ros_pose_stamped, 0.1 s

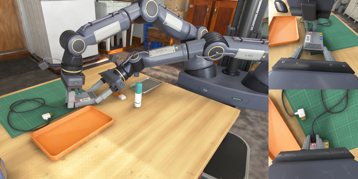R 647 -472 22, 13 -10 -99, -47 -88 3, 19. L 549 -440 19, 78 -39 -50, -45 -90 0, 70. Camera 1027 20 395, -77 -44 -47, -52 85 4
right_pose: {position: {x: 0.6470, y: -0.4722, z: 0.0217}, orientation: {x: 0.967, y: -0.242, z: 0.075, w: 0.033}}
right_gripper: {position: 0.0189}
left_pose: {position: {x: 0.5495, y: -0.4403, z: 0.0186}, orientation: {x: 0.843, y: -0.198, z: 0.487, w: 0.115}}
left_gripper: {position: 0.0697}

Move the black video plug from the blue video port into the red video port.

right_pose: {position: {x: 0.6338, y: -0.4663, z: 0.0195}, orientation: {x: 0.968, y: -0.242, z: 0.056, w: 0.028}}
right_gripper: {position: 0.0000}
left_pose: {position: {x: 0.5537, y: -0.4405, z: 0.0125}, orientation: {x: 0.844, y: -0.204, z: 0.483, w: 0.113}}
left_gripper: {position: 0.0596}
